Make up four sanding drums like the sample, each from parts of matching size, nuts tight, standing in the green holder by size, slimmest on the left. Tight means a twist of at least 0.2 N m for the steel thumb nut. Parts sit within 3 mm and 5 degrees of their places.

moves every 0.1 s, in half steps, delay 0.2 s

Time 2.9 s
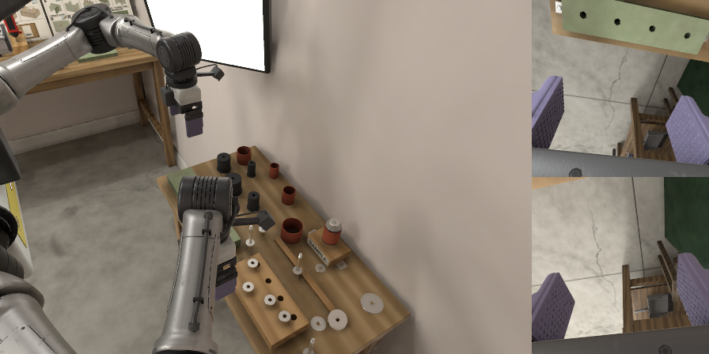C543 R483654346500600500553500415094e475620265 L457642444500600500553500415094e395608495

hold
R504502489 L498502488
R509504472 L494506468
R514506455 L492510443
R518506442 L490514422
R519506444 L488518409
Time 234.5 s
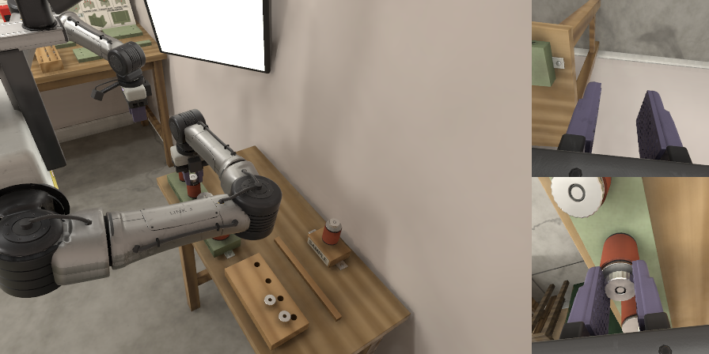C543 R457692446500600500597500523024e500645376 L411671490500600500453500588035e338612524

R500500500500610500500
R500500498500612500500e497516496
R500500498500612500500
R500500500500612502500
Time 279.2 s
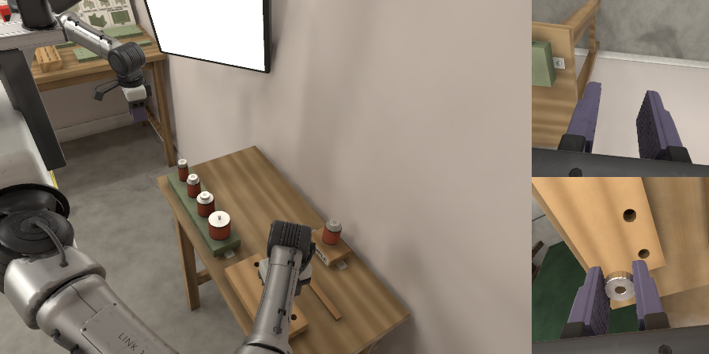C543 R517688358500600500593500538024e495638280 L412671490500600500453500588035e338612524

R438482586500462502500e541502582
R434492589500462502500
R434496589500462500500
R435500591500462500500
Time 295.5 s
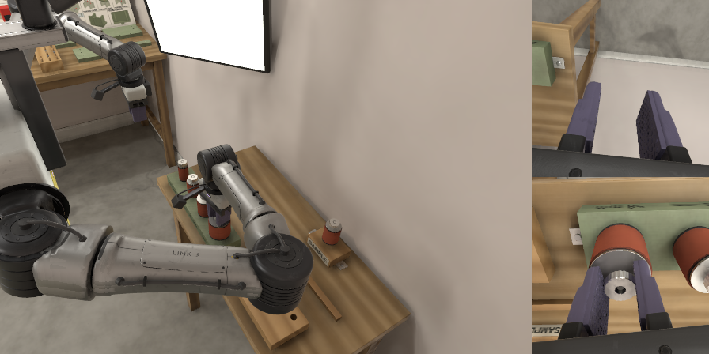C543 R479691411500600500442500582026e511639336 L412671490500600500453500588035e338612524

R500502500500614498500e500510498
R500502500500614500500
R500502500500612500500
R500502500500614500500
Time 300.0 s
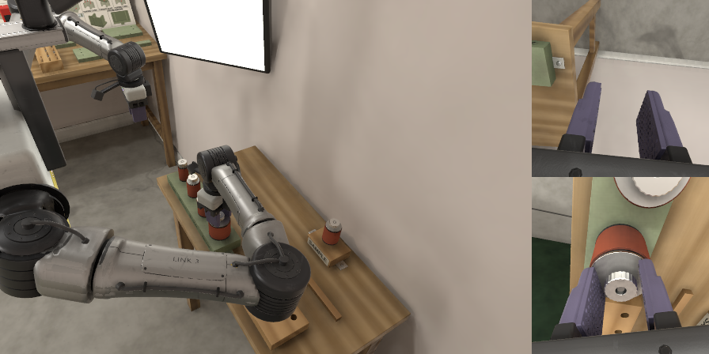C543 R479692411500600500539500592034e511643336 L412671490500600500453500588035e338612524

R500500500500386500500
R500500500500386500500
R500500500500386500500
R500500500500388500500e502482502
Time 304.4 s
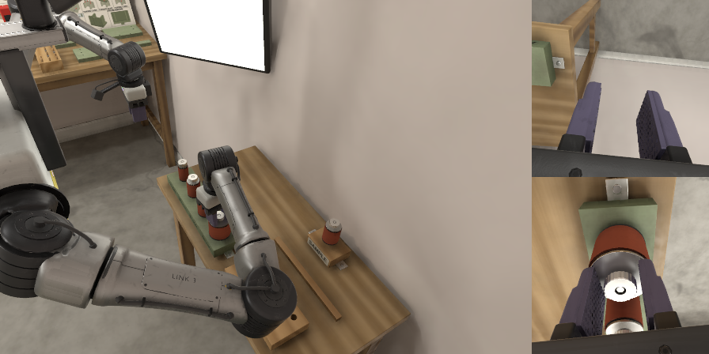C543 R479692411500600500421500438034e506661335 L411671490500600500453500588035e338612524

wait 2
R500498500500454500500e506484499
R500498500500408500500
R500500500500388500500
R500500500500388500500
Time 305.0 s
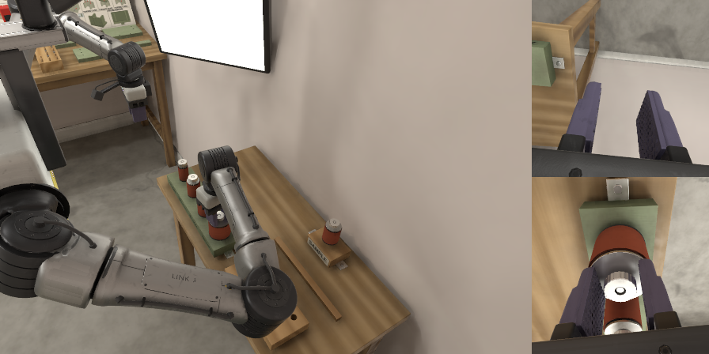C543 R479692411500600500430500429034e506660335 L411671490500600500453500588035e338612524

R500500498500386500500
R500500500500386500500e510474496
R500500500500386500500
R500500500500388500500
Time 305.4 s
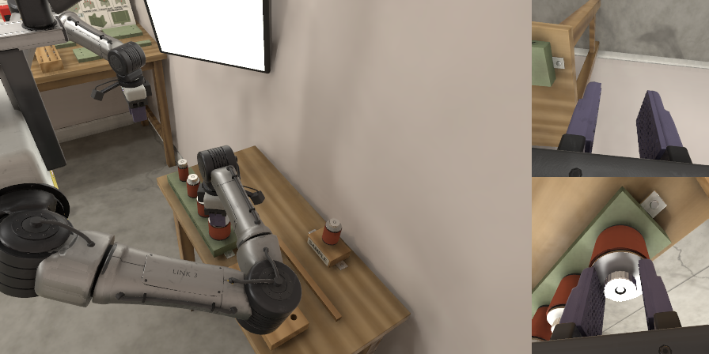C543 R479692411500600500504500400034e508656335 L411671490500600500453500588035e338612524

R500500500498388500500
R500500500498388500500
R500500500500386502500
R500500500500386502500
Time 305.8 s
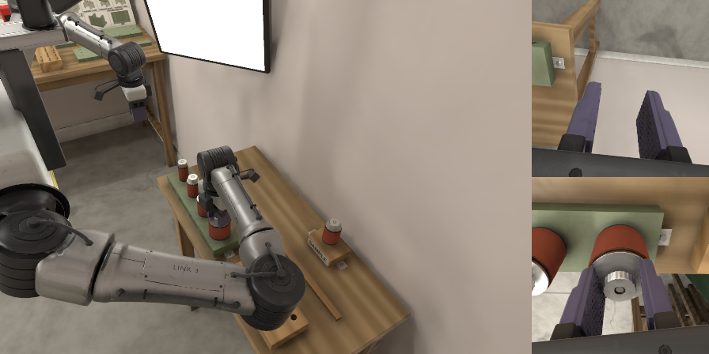C543 R479692411500600500576500435034e509651335 L412671490500600500453500588035e338612524

R500498500500388500500e505478503
R500500500500388500500
R500500500500386500500
R500500500500386500500
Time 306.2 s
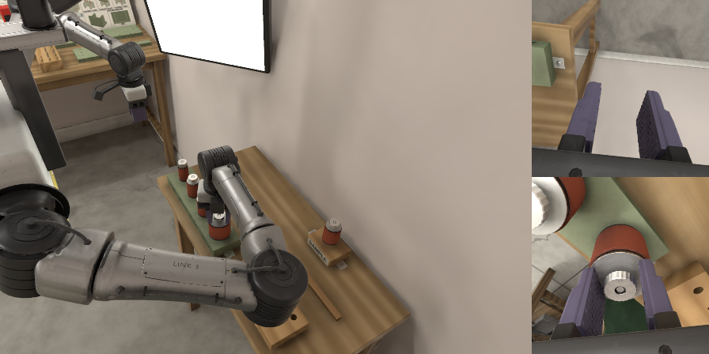C543 R479692411500600500599500512034e510648335 L412671490500600500453500588035e338612524

R500498500500386500500
R500500500500388500500e504478501
R500500500500386500500
R500500500500388500500
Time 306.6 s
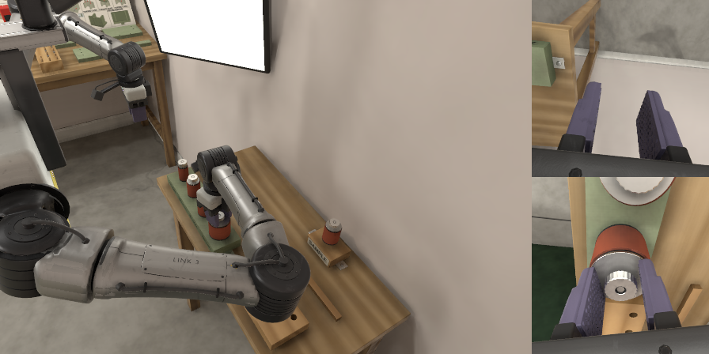C543 R479692411500600500558500582034e511644336 L412671490500600500453500588035e338612524

R500500500500386500500
R500500500500386500500
R500500500500388500500
R500500500500386500500
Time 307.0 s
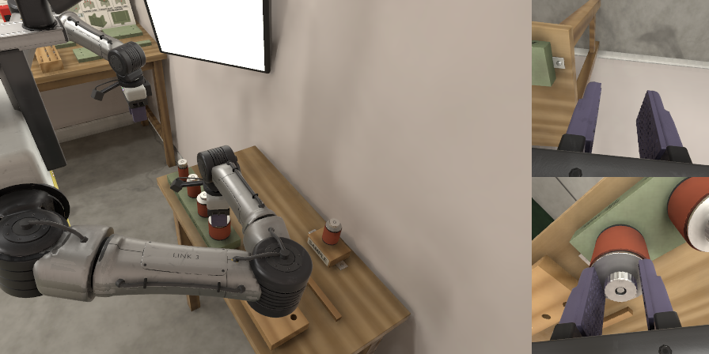C543 R479692411500600500478500598034e511641336 L412671490500600500453500588035e338612524

R500500500500386500500
R500500500500388500500e502480502
R500498500500388500500
R500498500500394500482
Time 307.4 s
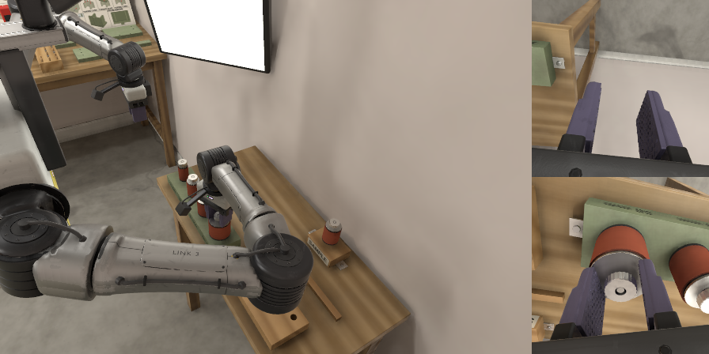C543 R479692411500600500413500550034e512639336 L412671490500600500453500588035e338612524

R500500500500428500500
R500500500500468500500
R500500500500496500500
R500500500500512500500
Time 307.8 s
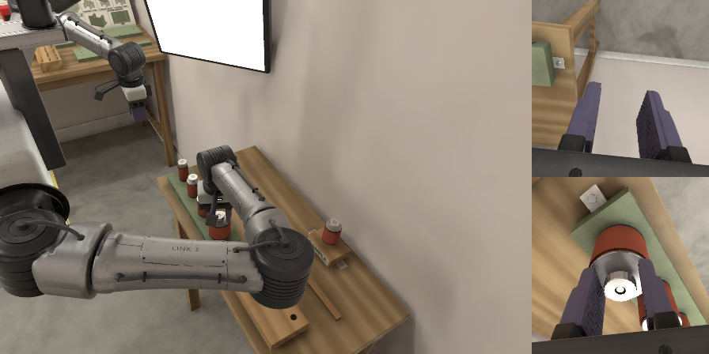C543 R479692411500600500402500482029e512635337 L412671490500600500453500588035e338612524

R500500500500550500500
R500500500500588500500
R500500500500608500500
R500500500500610500500e500508498
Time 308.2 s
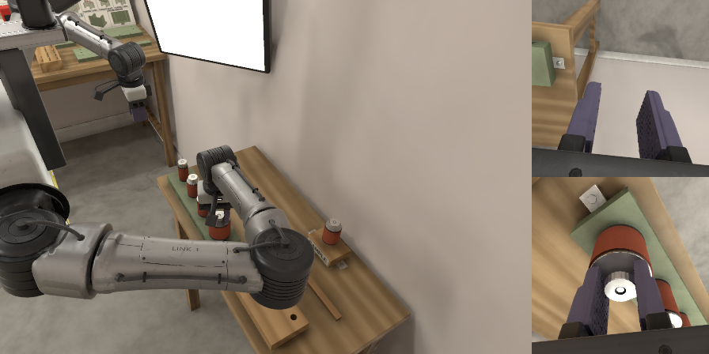C543 R479692411500600500400500502026e512637337 L412671490500600500453500588035e338612524

R500500500500610500500
R500500500500610500500
R500500500500610500500
R500500500500610500500
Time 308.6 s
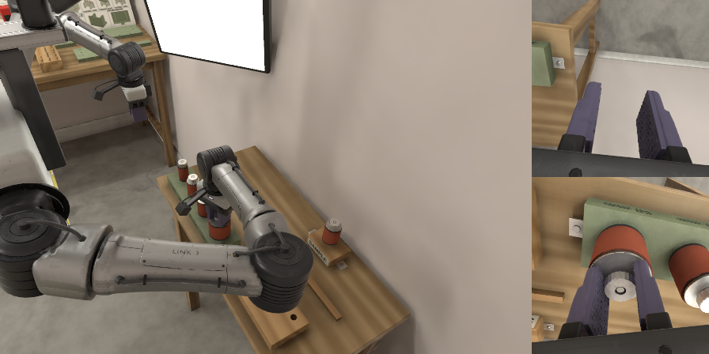C543 R479692411500600500432500574026e511639336 L412671490500600500453500588035e338612524

R500500500500612500500
R500500500500610500500e500508498
R500500500500610500500
R500500500500610500500
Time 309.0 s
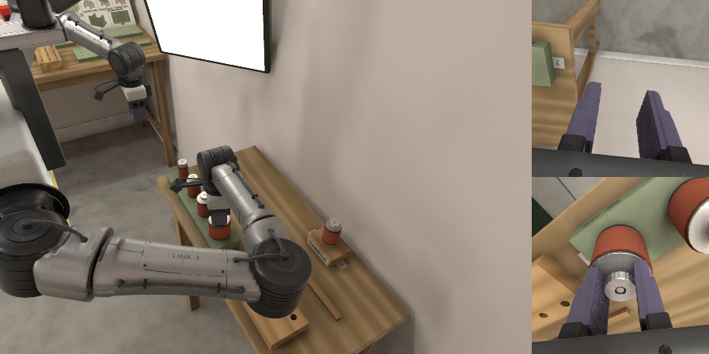C543 R479692411500600500497500600026e511642336 L412671490500600500453500588035e338612524

R500500500500610500500
R500500500500610500500
R500500500500610500500
R500500500500612500500e498510498
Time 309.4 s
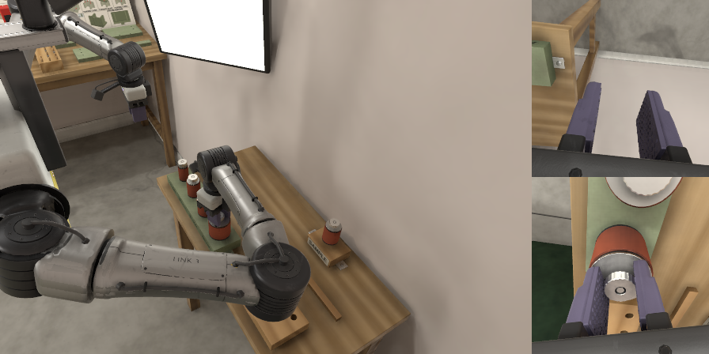C543 R479692411500600500570500572026e511645336 L412671490500600500453500588035e338612524

R500500498500610500500
R500500498500610500500
R500500498500610500500
R500500500500610500500
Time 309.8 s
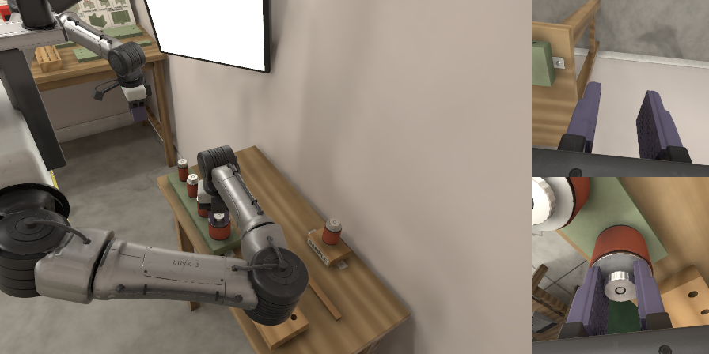C543 R479692411500600500600500499026e510648335 L412671490500600500453500588035e338612524

R500500500500610500500
R500500500500610500500e498512498
R500500500500610500500
R500500498500604500500
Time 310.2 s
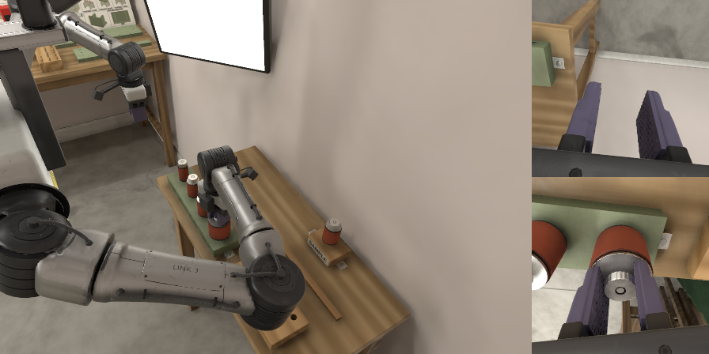C543 R479692411500600500568500427026e509652335 L412671490500600500453500588035e338612524

R500500498500566500500
R500500500500526500500
hold
hold
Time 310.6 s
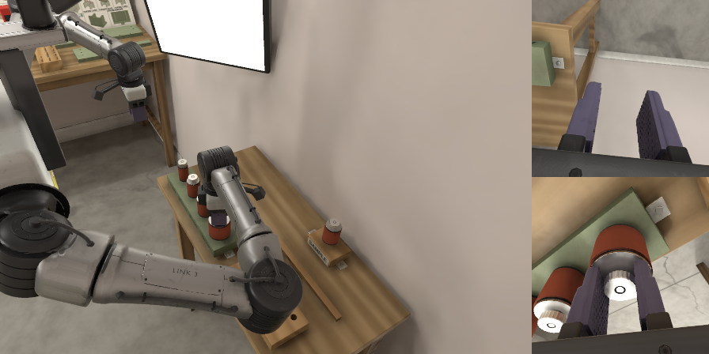C543 R479692411500600500507500400025e508655335 L411671490500600500453500588035e338612524

hold
hold
R500500500500534500500
R500500500500568500500
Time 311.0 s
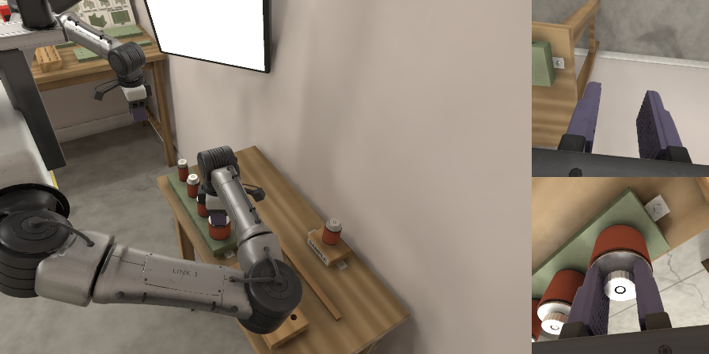C543 R479692411500600500506500400025e508655335 L412671490500600500453500588035e338612524

R500500500500582500500
R500500500500578500500
R500500500500552500500e498504500
R500500500500522500500
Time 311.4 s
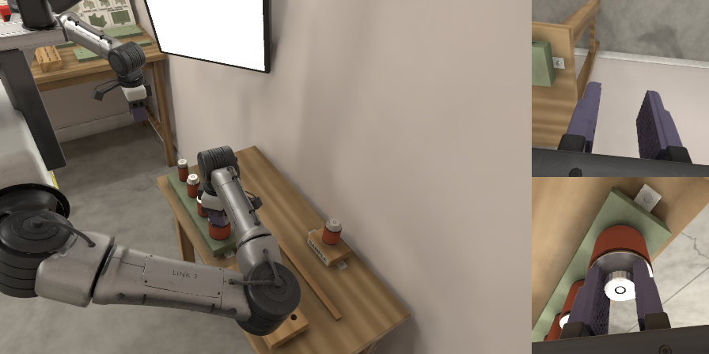C543 R479692411500600500462500408024e507658335 L412671490500600500453500588035e338612524

hold
hold
R500500500500470500500
R500500500500442500511
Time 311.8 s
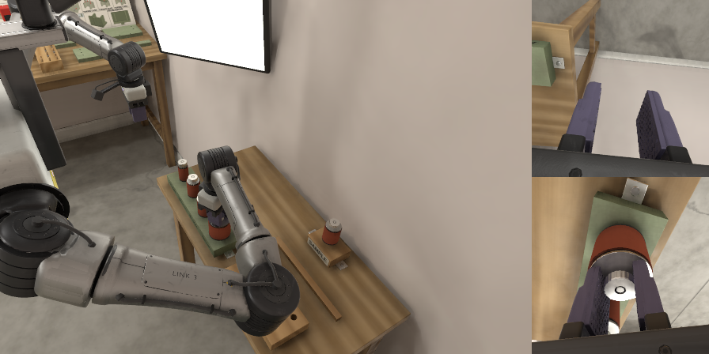C543 R479692411500600500448500414024e507658335 L412671490500600500453500588035e338612524

R500500500500454500500
R500500500500482500500
hold
hold
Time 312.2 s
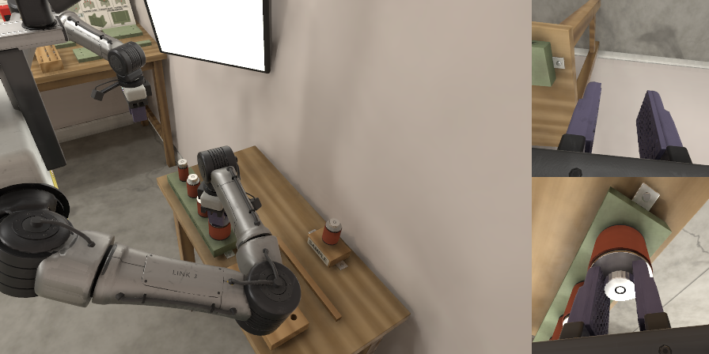C543 R479692411500600500473500404024e507657335 L412671490500600500453500588035e338612524

hold
R500494500
R500472500
R498444498500500500514e510468508
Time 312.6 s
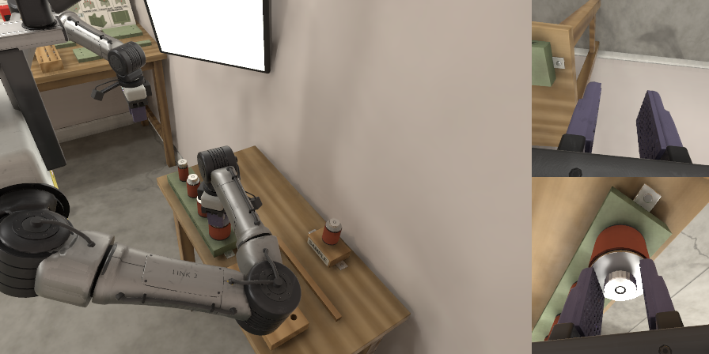C543 R479692411500600500475500403035e508656335 L412671490500600500453500588035e338612524

R493416497500498500500e518430511
R485402495e522400510
R465408488500498500500e516406511
R450428482e505438519
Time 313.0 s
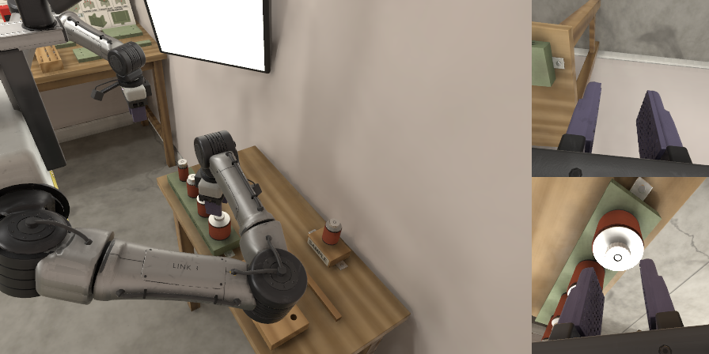C543 R478679411500600500476500403035e510649337 L411671490500600500453500588035e338612524

R451464484498496500500
R463494488
R481506493
R493502497500500502500
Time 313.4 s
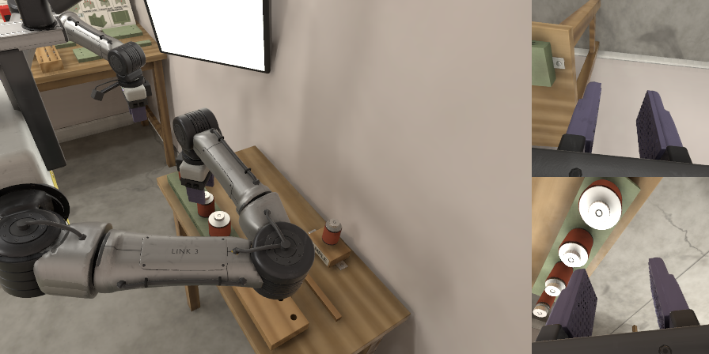C543 R468667407501600500478500402049e512635340 L411671490500600500453500588035e338612524

R500500500
hold
hold
hold
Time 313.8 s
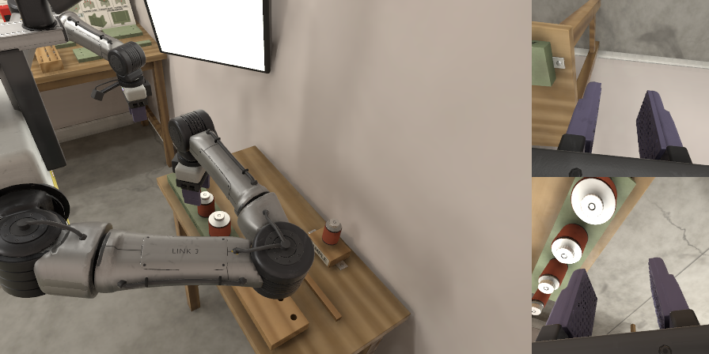C543 R467667407500600500478500402049e512636340 L412671490500600500453500588035e338612524

hold
hold
hold
hold
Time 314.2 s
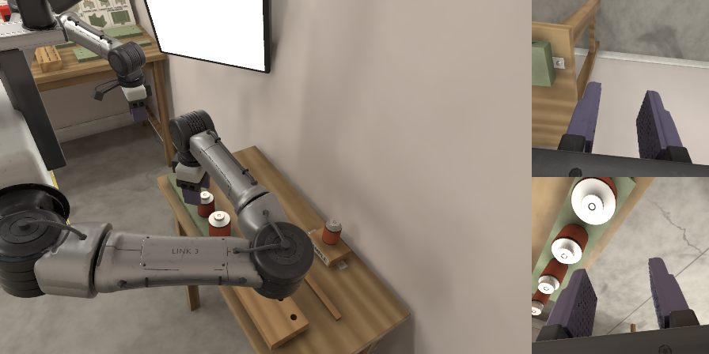C543 R467667407500600500478500402049e512636340 L412671490500600500453500588035e338612524

hold
hold
